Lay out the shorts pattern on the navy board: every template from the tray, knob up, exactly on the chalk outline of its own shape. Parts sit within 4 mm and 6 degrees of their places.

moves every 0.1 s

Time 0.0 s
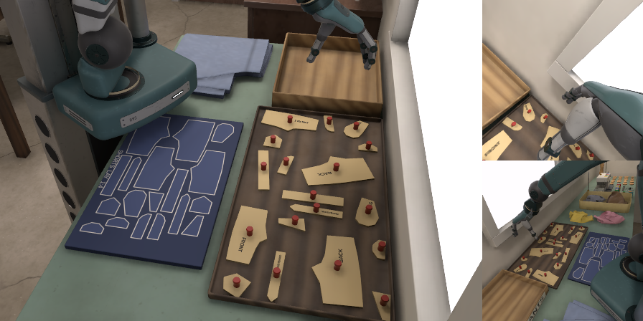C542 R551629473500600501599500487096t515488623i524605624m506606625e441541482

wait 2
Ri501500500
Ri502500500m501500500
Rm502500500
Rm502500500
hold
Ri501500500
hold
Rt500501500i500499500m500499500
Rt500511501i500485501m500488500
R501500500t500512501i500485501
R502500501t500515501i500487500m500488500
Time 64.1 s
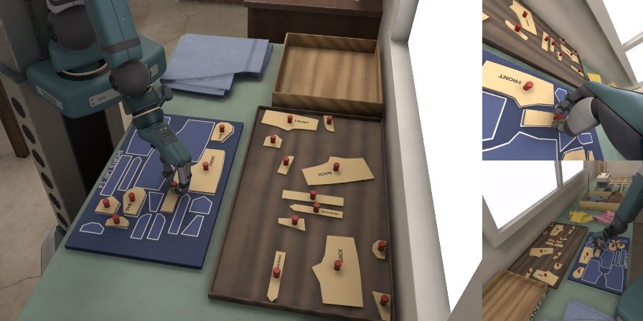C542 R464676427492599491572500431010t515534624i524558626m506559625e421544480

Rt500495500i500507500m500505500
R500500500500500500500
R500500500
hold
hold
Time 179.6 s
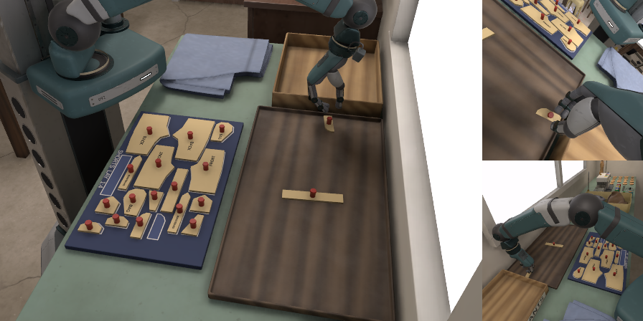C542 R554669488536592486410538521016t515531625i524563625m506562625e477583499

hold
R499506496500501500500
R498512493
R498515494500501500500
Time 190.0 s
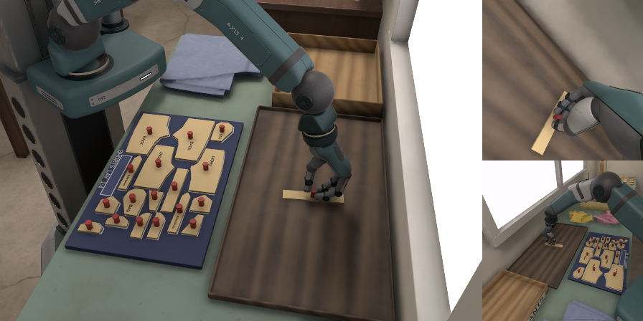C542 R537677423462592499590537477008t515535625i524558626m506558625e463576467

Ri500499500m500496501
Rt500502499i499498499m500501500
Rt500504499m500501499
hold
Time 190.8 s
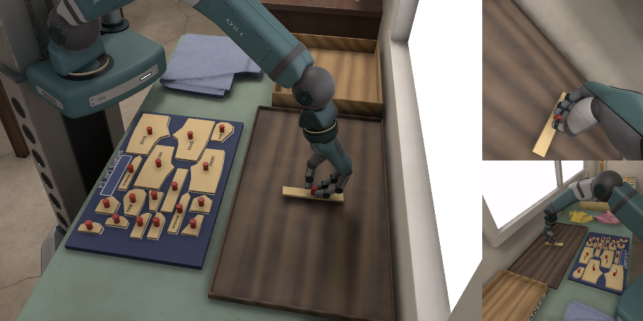C542 R537673423462592499590537477007t515535624i524557626m506558625e462575468

R488466502499494501500
R475470505497488503500
R460480508496481504500
R448490511496476506500
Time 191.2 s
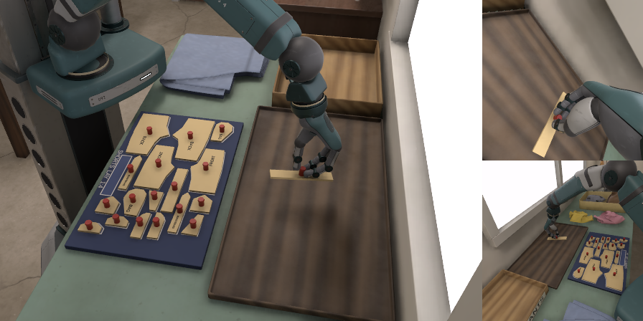C542 R527661425460591489592539491007t515535624i524557626m506558625e454564472

R440495512496473509500
R436496511497471510500
R435497511498471511500
R435497512500471511500
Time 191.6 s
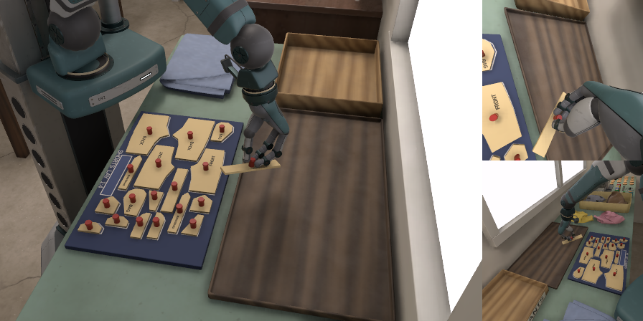C542 R501659429458585467583551525007t515535624i524557626m506558625e440552478

R434498512502472511500
R434498511503473511500
R434499510505473511500
R434500510507474511500
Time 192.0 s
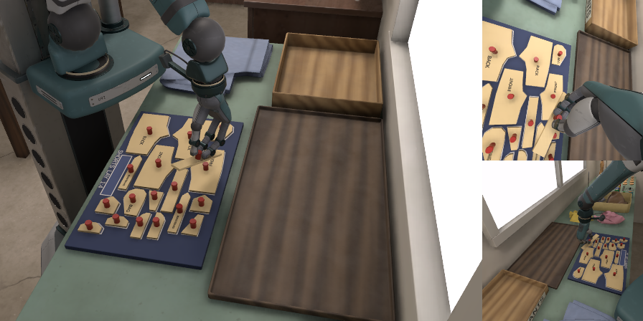C542 R474658434462580453558560556007t515535624i524557626m506558625e426545485

R434501509509476510500
R436501509510479508500
R439502509510482506500
R445503509510485504500
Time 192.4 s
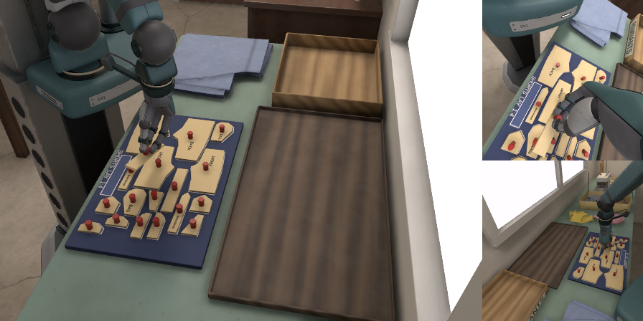C542 R447659437469582452529556577007t515535624i524557626m506558625e415541489

R457504508508489502500
R470505506506493501500
R484505504504496501500
R493503502
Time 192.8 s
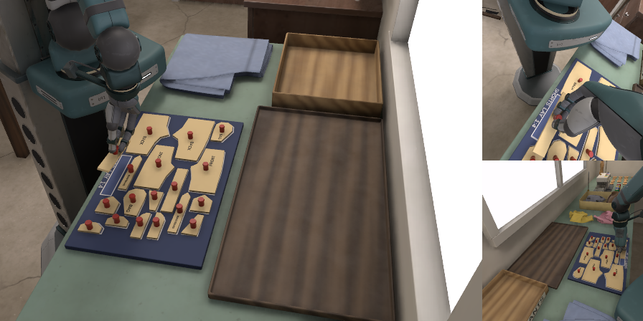C542 R432661439474586456518549585007t515535624i524557626m506558625e411541491

R498502502
hold
hold
hold
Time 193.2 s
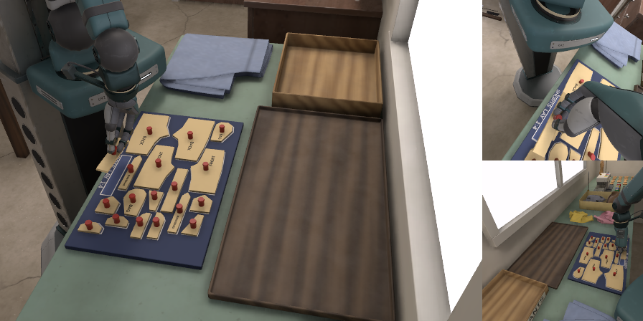C542 R432661440473586457518549585007t515535624i524557626m506558625e411541491

R500507500
R501514500
R501518501499500500500
R500517501
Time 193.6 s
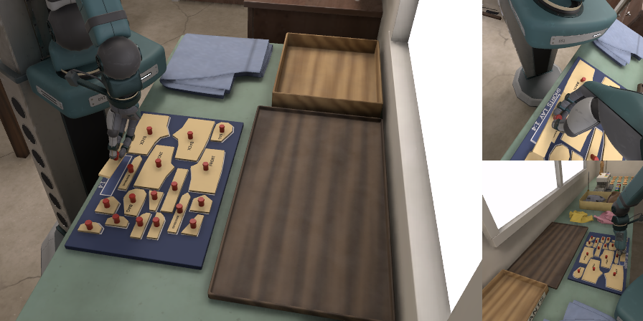C542 R432666440473586456518549585007t515535624i524557626m506558625e413541488

R499515501
R500513500
R500509499
R499505500
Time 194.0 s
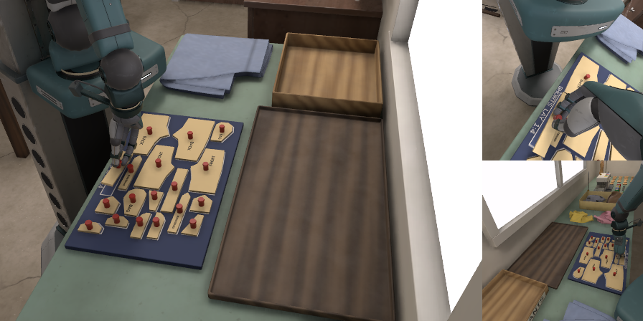C542 R432671440473586456518549585007t515535624i524557626m506558625e416543484

R499503499
R498503499t501501500
R498504499500501500500t500501500i500499500
R498504500t500499500i500501500m500501500
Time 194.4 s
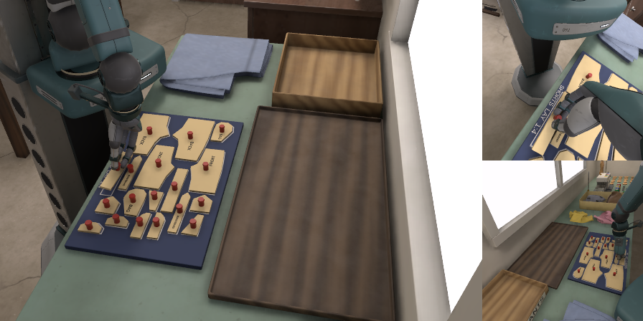C542 R432673440473586456519549585008t515534625i524556626m506558625e416543482

R498504499500501500500t500497500i500504500m500504500
Rt500495500i500506500m500506500
R499501500t500497500i500507500m500504500
Rt500498500
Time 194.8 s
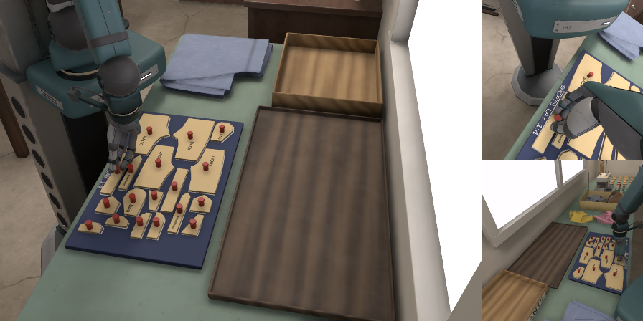C542 R431674440473586456520549585017t515530625i524562626m506563625e417543481

R500500500
hold
hold
R500496500i500499500
R500492500
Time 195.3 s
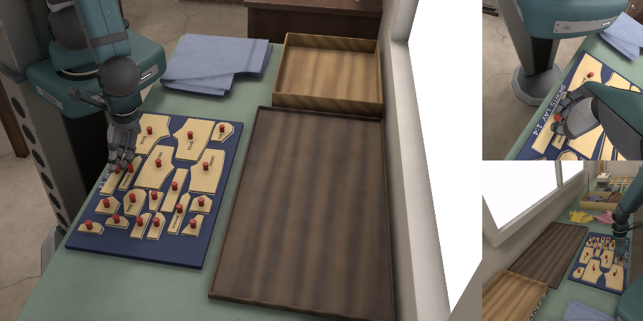C542 R431674440473586456520549585019t515530625i524564626m506563625e416543482

R500486500
R500482499499501500500t500495500i500505500m500506501
R502482496498506500500t500487500i500513500m500513501
R505484491496511500500m500512500
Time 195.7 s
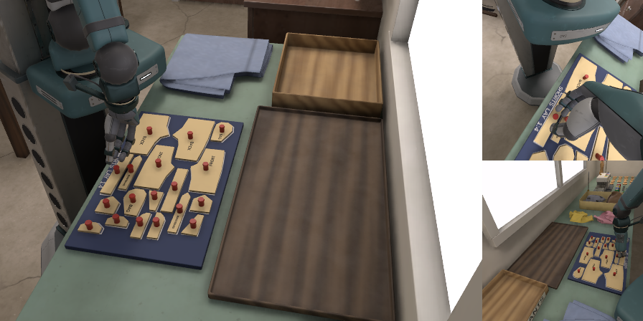C542 R431667439472585456523551583028t515525625i524569626m506569626e413542487

R508480485494518499500
R510475481492524498500
R511472478491527497500
R511471477491529497500
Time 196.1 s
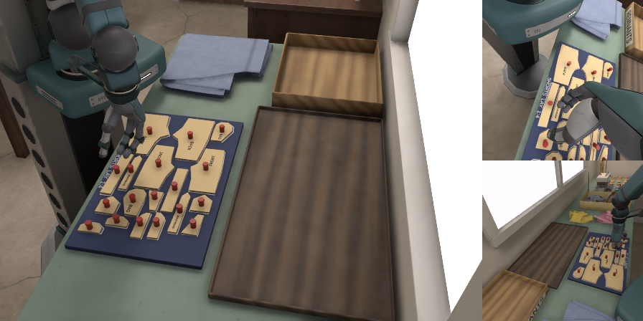C542 R435657432459581458548558566044t515517625i524577626m506576625e411541491

R511471477492528496500
R510473479493526496500
R508479483494521496500
R505486488496515497500
